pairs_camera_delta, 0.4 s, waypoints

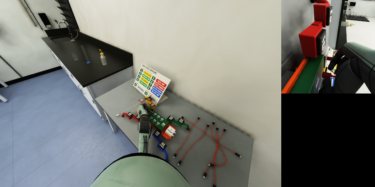R 60 141 827, 57 -7 82, -70 -56 44, 12, tips 22 34 129, 24 78 130, 8 53 88, -13 49 79. Base. Head 0 44. Camera 772, 0 -72 -69

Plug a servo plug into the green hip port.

position x=-19 y=-18 z=-46 grip=+1 thumb thumb_x=+0 thumb_y=-1 thumb_z=+1 index index_x=+0 index_y=+0 index_z=+0 middle middle_x=+0 middle_y=+0 middle_z=+0 ring ring_x=+0 ring_y=-1 ring_z=+0 | base forward=+0 left=+0 turn_left=+0.0
